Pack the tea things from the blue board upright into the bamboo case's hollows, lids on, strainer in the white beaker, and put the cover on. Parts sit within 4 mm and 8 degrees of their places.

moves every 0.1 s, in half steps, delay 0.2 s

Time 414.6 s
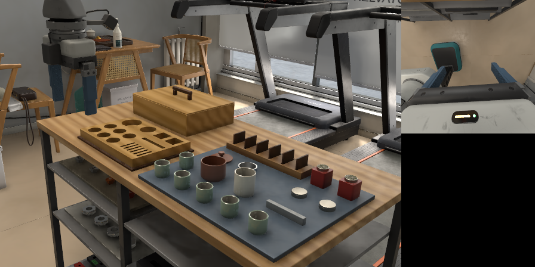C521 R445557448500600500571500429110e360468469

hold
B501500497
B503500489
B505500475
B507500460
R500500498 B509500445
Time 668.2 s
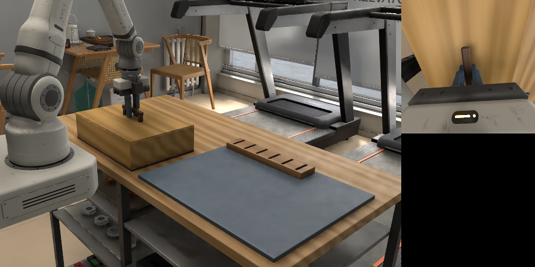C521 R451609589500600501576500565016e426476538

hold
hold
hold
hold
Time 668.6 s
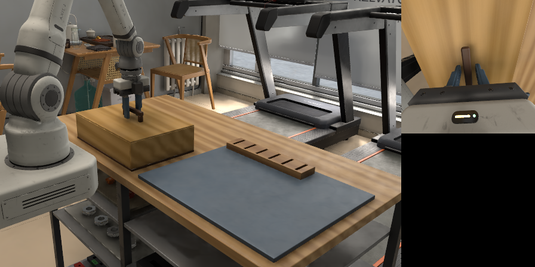C521 R451609589500600501576500565034e426476538

hold
R500488500
R500476500
R500458500502500500500
R498442498500500500526
R494428491500500500500
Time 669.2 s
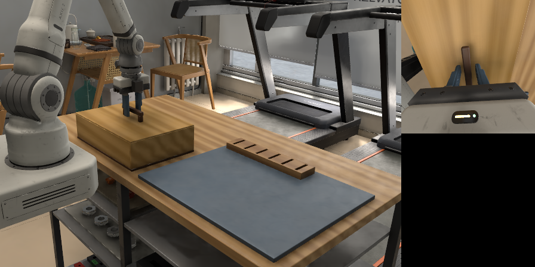C521 R451605589500600501576500565034e424474535

R491424483
R487428470
R481436461
R478450455
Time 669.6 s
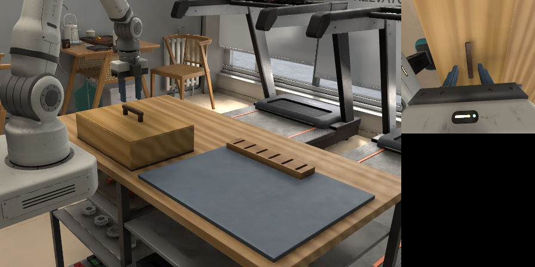C521 R450590586500600502576499565055e418469522

R478466457
R484480468
R490490479
R494496491
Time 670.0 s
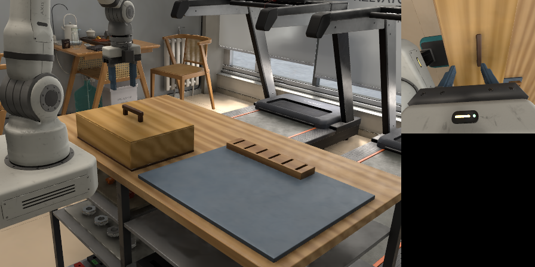C521 R445580577500600502576499565060e412466509

hold
hold
hold
hold
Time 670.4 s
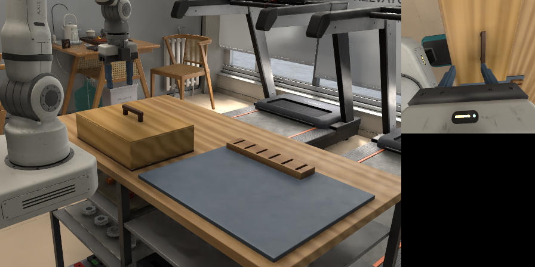C521 R444580575500600501576499565060e411466508

hold
hold
hold
hold
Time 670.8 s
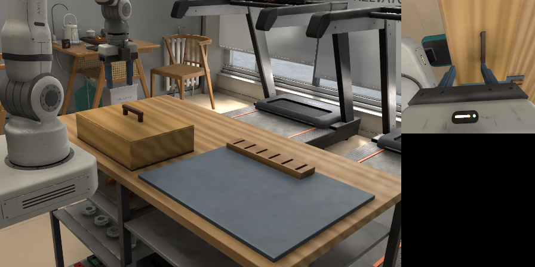C521 R444580575500600501576499565060e411466508

hold
hold
hold
hold
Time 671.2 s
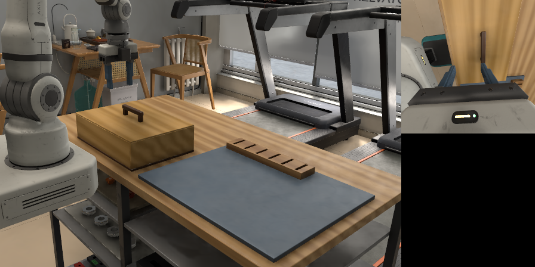C521 R444580575500600501576499565060e411466508

done
